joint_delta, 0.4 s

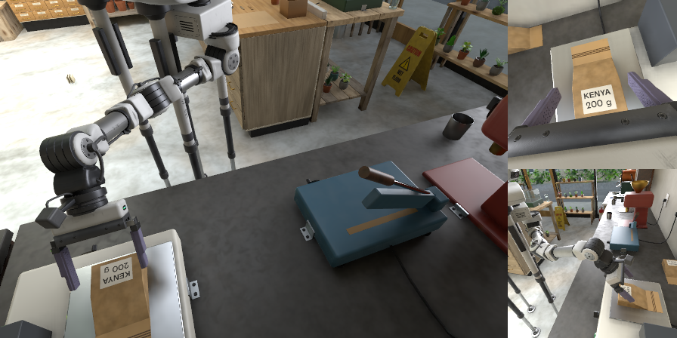R joints 99 89 -59 44 -104 71 -15, 459 -774 1060, 46 -46 -76, -70 -71 0, 110. Torso joints 623. Camera 789 -822 1531, -32 61 -73, 90 44 -2

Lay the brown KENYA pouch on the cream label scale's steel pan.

R561525511628512561580500
